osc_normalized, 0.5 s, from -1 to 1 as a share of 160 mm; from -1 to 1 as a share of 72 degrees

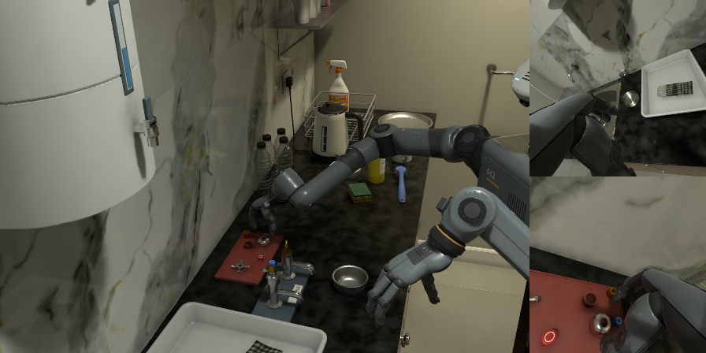R 657 -438 933, 0 1 -100, 51 -86 -1, 35, tips 17 11 124, 27 81 125, 6 44 75, -13 41 66. L 523 307 1208, 0 0 -100, -100 0 0, 96, tips 17 13 122, 29 -106 123, 6 -107 125, -18 -107 121. Base. Camera 889 1053 1895, -14 -88 -46, -98 19 -5

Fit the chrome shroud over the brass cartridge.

[0.002, -0.016, -0.208, -0.008, -0.005, -0.001, 0.27, 0.000, 0.000, 0.000, 0.000, 0.000, 0.000, 0.000, 0.000, 0.000, 0.000, 0.000, 0.000, 0.000, 0.000, 0.000, 0.000, 0.000, 0.000, -1.00, 0.000, 0.000, 0.000, 0.000, 0.000, 0.000, 0.000, 0.000, 0.000, 0.000, 0.000, 0.000, 0.000, 0.000, 0.000]
